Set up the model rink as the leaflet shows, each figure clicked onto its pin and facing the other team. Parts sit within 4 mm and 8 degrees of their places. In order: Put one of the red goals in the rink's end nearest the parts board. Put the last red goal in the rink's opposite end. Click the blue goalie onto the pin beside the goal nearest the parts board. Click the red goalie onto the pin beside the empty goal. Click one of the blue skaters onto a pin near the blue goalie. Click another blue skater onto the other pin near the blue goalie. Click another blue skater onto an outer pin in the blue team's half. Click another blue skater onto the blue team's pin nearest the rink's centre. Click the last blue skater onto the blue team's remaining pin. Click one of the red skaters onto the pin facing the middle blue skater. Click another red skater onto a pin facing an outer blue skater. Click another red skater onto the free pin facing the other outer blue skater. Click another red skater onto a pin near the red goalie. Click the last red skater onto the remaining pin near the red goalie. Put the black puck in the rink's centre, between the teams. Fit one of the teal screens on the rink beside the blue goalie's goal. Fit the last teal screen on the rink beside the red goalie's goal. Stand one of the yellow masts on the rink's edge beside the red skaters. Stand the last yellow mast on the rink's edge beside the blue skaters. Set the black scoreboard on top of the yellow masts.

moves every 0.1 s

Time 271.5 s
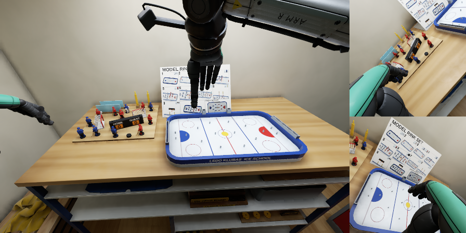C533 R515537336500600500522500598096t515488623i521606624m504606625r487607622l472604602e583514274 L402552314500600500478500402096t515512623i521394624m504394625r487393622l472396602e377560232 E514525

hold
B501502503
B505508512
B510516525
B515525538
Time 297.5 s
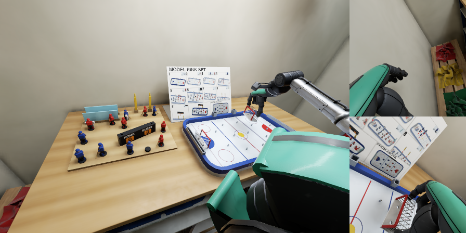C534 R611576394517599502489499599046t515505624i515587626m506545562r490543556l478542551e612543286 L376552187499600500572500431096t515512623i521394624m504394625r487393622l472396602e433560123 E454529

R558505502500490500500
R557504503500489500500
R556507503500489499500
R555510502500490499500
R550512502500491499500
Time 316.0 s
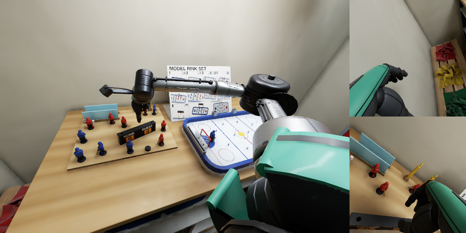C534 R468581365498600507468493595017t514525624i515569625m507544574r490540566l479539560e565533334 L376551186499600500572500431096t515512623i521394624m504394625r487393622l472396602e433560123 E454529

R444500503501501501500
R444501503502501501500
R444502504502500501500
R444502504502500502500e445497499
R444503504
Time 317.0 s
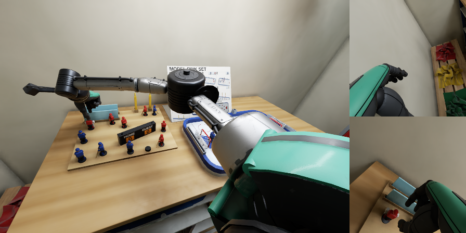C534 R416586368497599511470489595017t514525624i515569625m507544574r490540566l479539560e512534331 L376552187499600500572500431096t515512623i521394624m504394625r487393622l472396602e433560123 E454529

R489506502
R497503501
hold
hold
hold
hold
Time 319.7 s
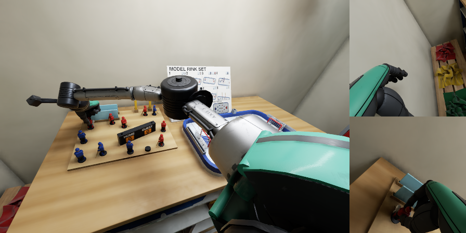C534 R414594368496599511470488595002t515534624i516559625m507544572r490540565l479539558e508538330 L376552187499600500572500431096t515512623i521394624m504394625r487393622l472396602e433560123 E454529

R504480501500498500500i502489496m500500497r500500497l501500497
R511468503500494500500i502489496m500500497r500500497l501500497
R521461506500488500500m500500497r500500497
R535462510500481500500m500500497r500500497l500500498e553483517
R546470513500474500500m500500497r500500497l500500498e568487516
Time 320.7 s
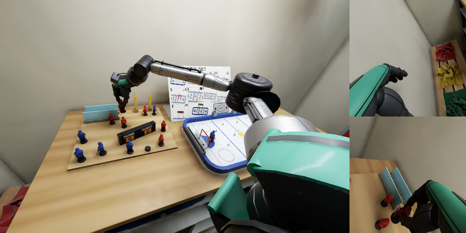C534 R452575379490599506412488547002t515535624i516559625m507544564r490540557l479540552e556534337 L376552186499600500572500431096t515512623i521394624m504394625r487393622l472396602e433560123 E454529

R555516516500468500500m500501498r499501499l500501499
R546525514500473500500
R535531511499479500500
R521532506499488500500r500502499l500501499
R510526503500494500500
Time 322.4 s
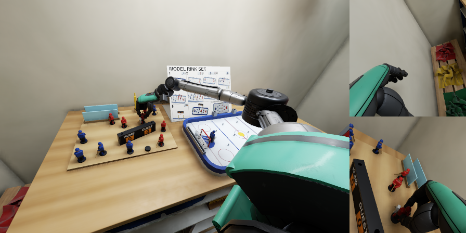C534 R471593384483599503402483511003t516534624i516560625m507545563r490543556l478542551e570542333 L376552186499600500572500431096t515512623i521394624m504394625r487393622l472396602e433560123 E454529

R500508500m500499502l501499501
R501505500t501505498r500500501l501499501
R501502500r500500501
Rm500500501l500500501
Rt500505499i501495499r500499501
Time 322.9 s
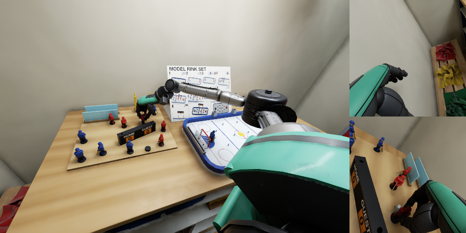C534 R471595384483599503402483511003t516534624i516560625m507544565r490543558l478541552e569543333 L376552186499600500572500431096t515512623i521394624m504394625r487393622l472396602e433560123 E454529

hold
R500500500t500504499i500496499
Rt500501499i500498499r500501500
R500500500t500499500i500500499
R500499500t500499500i500501500
Rt500498500i500502500
Rt500497500i499503500
R500498500
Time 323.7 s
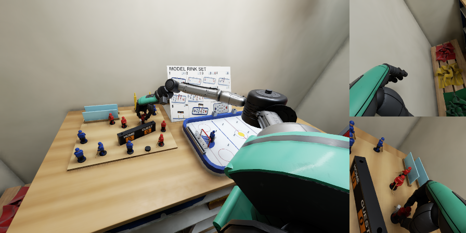C534 R471595384483599503402483511006t516532624i516562625m507544565r490543558l478541553e569542333 L376552186499600500572500431096t515512623i521394624m504394625r487393622l472396602e433560123 E454529

R500493500t500497500i500502500m500500502r500500502l500500502
R500486500i500502500m499501504e501493500
R500479500m499501504r500497504l501498503
R500476500m499501504r500498504l501498503
R500484500m500500502r500500503l500500503
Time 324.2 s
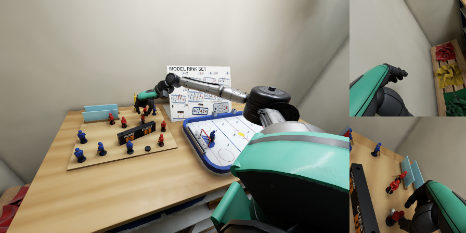C534 R471588384483599503402483512011t516529624i515565625m506545569r490540562l479539556e570540333 L376552186499600500572500431096t515512623i521394624m504394625r487393622l472396602e433560123 E454529

R500493500m500500502r500500502l500500503
Rm500500502r500500502
Rm500500502
R500500500500501500500t500496500i500504500m500500502r500500502
R500498500500505500500t500493500i500506500
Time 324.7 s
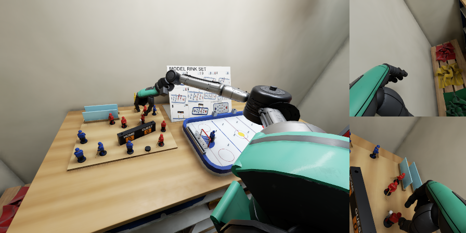C534 R471586384483599503402483513014t516527624i515567625m506545572r490541566l478539559e570540333 L376552186499600500572500431096t515512623i521394624m504394625r487393622l472396602e433560123 E454529

R500496499500511499500
R500496499499518498500m500499501l500500501
R500496499499523498500
R500497499499527498500m500499501
R499497499499529498500
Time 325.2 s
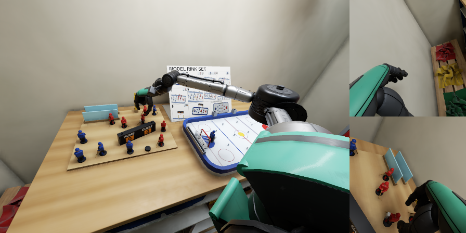C534 R471585384488599506413487547021t515522624i515571625m506544574r490541566l478539560e573538331 L376552186499600500572500431096t515512623i521394624m504394625r487393622l472396602e433560123 E454529

R500499500498530498500
R500499500498530498500
R500500500497530498500
R499499500497530498500e483495507
R500500500497530498500
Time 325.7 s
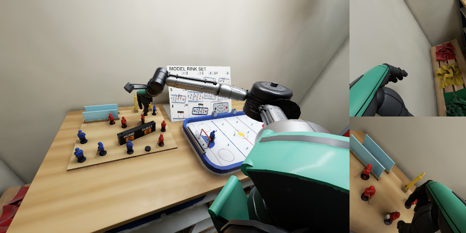C534 R471584384495600506448493585021t515522624i515571625m506544574r490541566l478539560e569537333 L376552186499600500572500431096t515512623i521394624m504394625r487393622l472396602e433560123 E454529

R500499500498530498500
R500501500497530499500
R500501500497530499500
R500502500497528499500
R500502500498525499500e476495505
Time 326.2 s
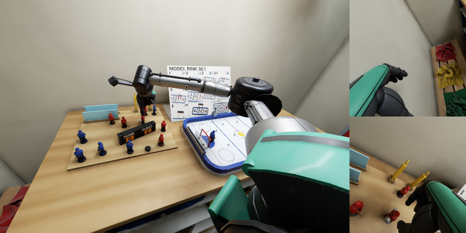C534 R472585383499600502496498600021t515522624i515571625m506544574r490541566l478539560e558536336 L376552186499600500572500431096t515512623i521394624m504394625r487393622l472396602e433560123 E454529

R500504500498520500500
R501504500499514500500
R501504500499507500500
hold
hold
hold
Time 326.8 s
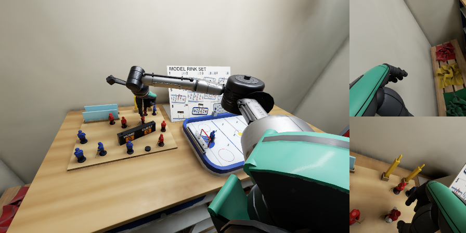C534 R472587384499600501513500599021t515522624i515571625m506544574r490541566l478539560e552535337 L376552186499600500572500431096t515512623i521394624m504394625r487393622l472396602e433560123 E454529

R500510499
R500519499500500499500
R500521499
R500515500
R501508500
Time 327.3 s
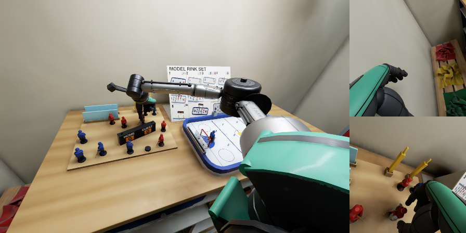C534 R472594383500600500513500599021t515522624i515571625m506544574r490541566l478539560e552538337 L376552186499600500572500431096t515512623i521394624m504394625r487393622l472396602e433560123 E454529

hold
R500500500
hold
Rt500502500i500498500
R500500500t500504500i500496500
R500501500500500501500
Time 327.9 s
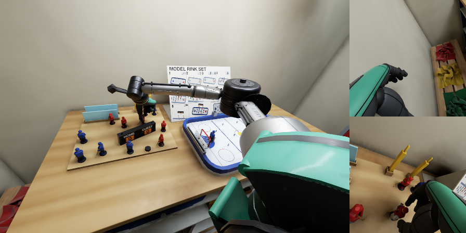C534 R472595383500600501513499599017t516524624i516569625m506544574r490541566l478539560e552538337 L376552186499600500572500431096t515512623i521394624m504394625r487393622l472396602e433560123 E454529

Rt499503500i499496500
Rt499503500i499496500
Rt500503500i500496500
Rt500503500i500495500
Rt500503500i500495500
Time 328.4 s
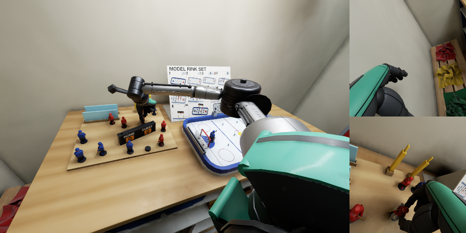C534 R472595383499600501513500599010t515528624i515564625m506544574r490541566l478539560e552538337 L376552186499600500572500431096t515512623i521394624m504394625r487393622l472396602e433560123 E454529

Rt500503500i500495500
R500498500i500497499l501500499
R500495500t501509498i502492497m500500498r500500497l501500498
R501489500t501515496i502486495m500500497l501500497
R504481501t501515495r500500497
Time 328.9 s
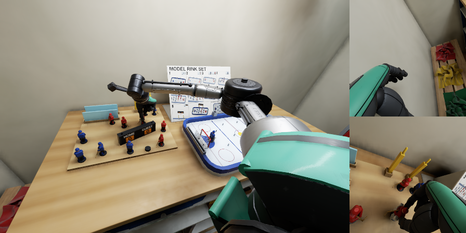C534 R472592383499600500513500599008t515529624i515561625m506544572r490541564l479539557e552538337 L376552186499600500572500431096t515512623i521394624m504394625r487393622l472396602e433560123 E454529

R512471501500499500500t501516495i502486495m500500497r500500497l500500497
R523464501500498500500m500500497
R537468501500497500500m500500497r500500497l500500498
R548477502500496500500m500500497r500500497l501501498
R555489503500495500500
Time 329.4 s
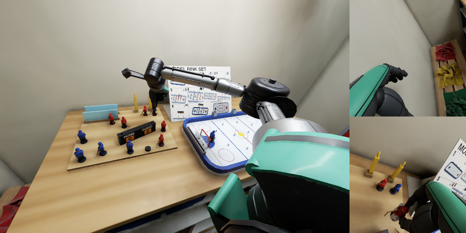C534 R488578384499600501508499600008t515530624i515562625m506544568r491541560l479540554e566535334 L376552187500600500572500431096t515512623i521394624m504394625r487393622l472396602e433560123 E454529

R557495503500495500500m500500497r500501497l500501498
R557499503500496499500
R557500503499496499500m500500497r499501498l500500498
R557500502499495500500
R557500502500495500500
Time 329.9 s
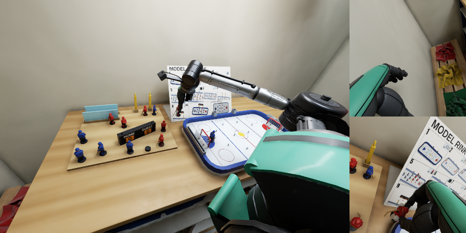C534 R517578386499600501500499600008t515530624i515562625m507544564r490542557l479541552e591538320 L376552186500600500572500431096t515512623i521394624m504394625r487393622l472396602e433560123 E454529

R557499503500496500500t502515495m500501499r500501499l500501499e534509465
R557500503500496499500e530510465
R557500503499496500500e526512465
R557499503500495500500
R558501502500495500500
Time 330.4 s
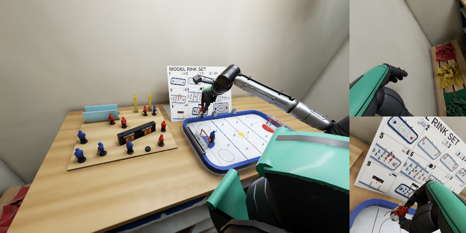C534 R546578388499600501492499600008t515530624i515562625m507545563r490542556l478542551e605542302 L376552187499600500572500431096t515512623i521394624m504394625r487393622l472396602e433560123 E454529

R557500502500496499500
R556499503500496500500
R556500503500495500500
R557500503500495500500e507508479
R558501502500496499500e505508483
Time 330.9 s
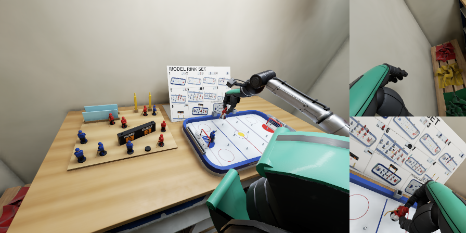C534 R575578389499600501484499599008t515530624i515562625m507545563r490542556l478542551e611545289 L376552187499600500572500431096t515512623i521394624m504394625r487393622l472396602e433560123 E454529

R557501502500496500500e503506488
R557501503500495500500e502504491
R557502503500495499500e500506497
R556501503500495499500
R556503502500496499500
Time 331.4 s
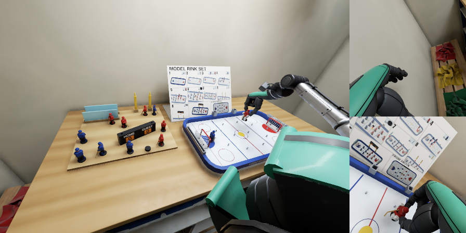C534 R605579391499600501476499597008t515530624i515562625m507545563r490542556l478542551e612548285 L376552186499600500572500431096t515512623i521394624m504394625r487393622l472396602e433560123 E454529

R557504502500496500500
R557505503500495500500
R556506503500495499500
R552508503501496499500
R546511502500497499500
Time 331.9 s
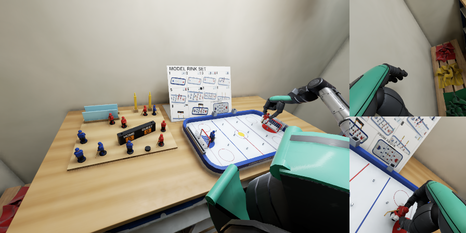C534 R632582393498600501468498595008t515530624i515562625m507545563r490542556l478542551e609546294 L376552186499600500572500431096t515512623i521394624m504394625r487393622l472396602e433560123 E454529

R534513501500497499500
R522513500
R511509500
R504503500
hold
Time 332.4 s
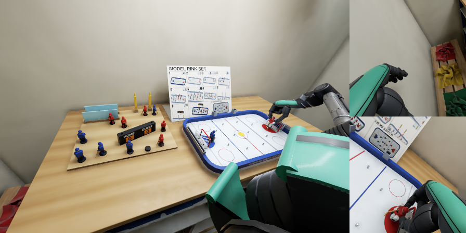C534 R640587393499600501466498594008t515530624i515562625m507545563r490542556l478542551e605545302 L376552186499600500572500431096t515512623i521394624m504394625r487393622l472396602e433560123 E454529

hold
R500501500499500501500
R501503501499499503500
R500505501
R500506500
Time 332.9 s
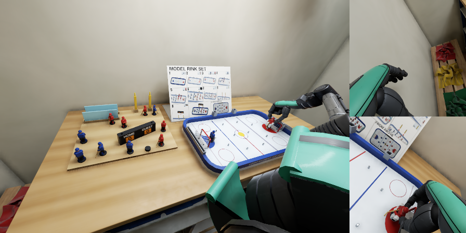C534 R640588393497600500465498594008t515530624i515562625m507545563r490542556l478542551e603544305 L376552186499600500572500431096t515512623i521394624m504394625r487393622l472396602e433560123 E454529

R500507499
R501507499
R500505500
R500502500
hold
hold
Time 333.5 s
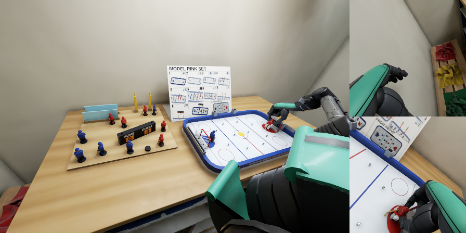C534 R640591393497600500466498594008t515530624i515562625m507545563r490542556l478542551e603545305 L376552186499600500572500431096t515512623i521394624m504394625r487393622l472396602e433560123 E454529

R500502500
R500505500
R500509500
R500510500
R501509499
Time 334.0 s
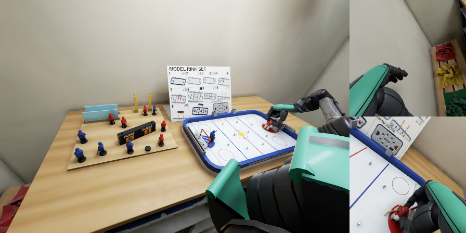C534 R640592394497600501466498594008t515530623i515562625m507545563r490542556l478542551e603546306 L376552187499600500572500431096t515512623i521394624m504394625r487393622l472396602e433560124 E454529

R501507500
R501502500
R501497500
R501497500
R500497500
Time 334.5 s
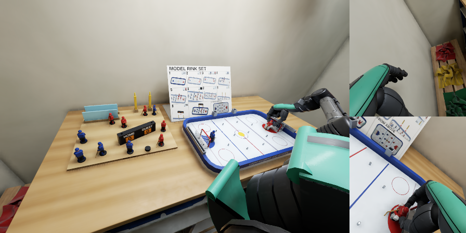C534 R640592393497600500466499594008t515530623i515562625m507545563r490542556l478542551e603545305 L376551186499600500572500431096t515512623i521394624m504394625r487393622l472396602e433560123 E454529

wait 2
R500499500t502511497i502489497r500501500
Rt501504499i501496499r500501500
Rt500499500i500501500r500499500
Rt500499500i500501500r500499500
Rt500498500i500502500
R500498500t500498500i500502500
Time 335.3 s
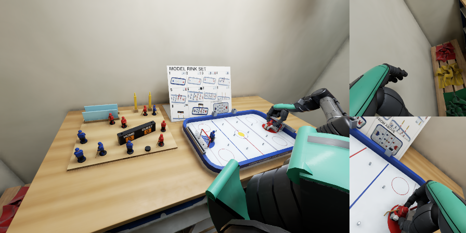C534 R640592393497600501466498594012t515528624i516565625m507545563r490542556l478542551e603545305 L376551186499600500572500431096t515512623i521394624m504394625r487393622l472396602e433560123 E454529

R500488500t500497500i500503500
R497479499500499500500t500498500m500499502r500500502l500499501
R482477495500492500500t500498500i500503500m500499506r500500504l500499503
R466481489500484500500m500498507r500499503l501497504
R453488485500478500500t500499501m500499507r500499506l501499505
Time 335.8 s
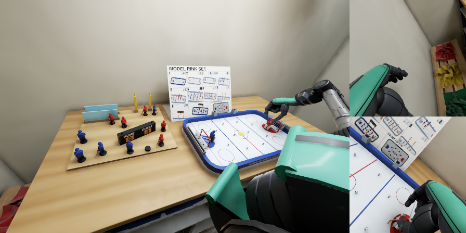C534 R631583390497600500452498588016t515525624i516569625m507543569r490541560l479539554e606545300 L376552186499600500572500431096t515512623i521394624m504394625r487393622l472396602e433560123 E454529

R446493483499475500500m500500505
R442497483499473500500m500500502r500499504l500500503
R441499483500472500500i499500500m500500502r500500502
R441500482500472501500m500500502r500500502l500500502
R441500482500472501500
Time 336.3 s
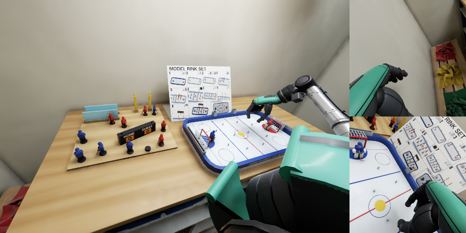C534 R603581381499600500418499557016t515525625i515569625m507543574r490541565l479539558e610550291 L376552186499600500572500431096t515512623i521394624m504394625r487393622l472396602e433560123 E454529

R442500482499472501500l500500502e498508501
R442500483499472501500
R441500483500472501500
R441500483500472501500
R441500482499472501500
